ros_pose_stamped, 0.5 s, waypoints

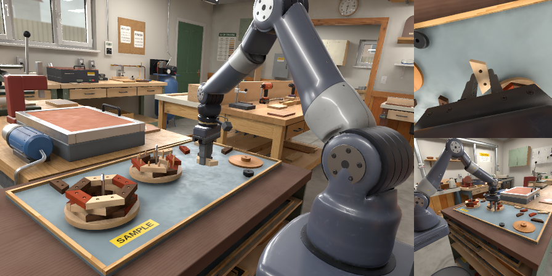R 545 -163 962, 1 0 -100, -18 98 -1, 27. Base. Camera -10 536 1286, 60 -75 -27, -77 -64 7
pose: {position: {x: 0.5449, y: -0.1628, z: 0.9617}, orientation: {x: -0.089, y: 0.996, z: -0.002, w: 0.002}}
gripper: {position: 0.0269}
base: {forward: 0.0000, left: 0.0000, turn_left: 0.000}

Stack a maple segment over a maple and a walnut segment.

pose: {position: {x: 0.7131, y: -0.1133, z: 0.9945}, orientation: {x: -0.338, y: 0.941, z: -0.003, w: 0.005}}
gripper: {position: 0.0000}
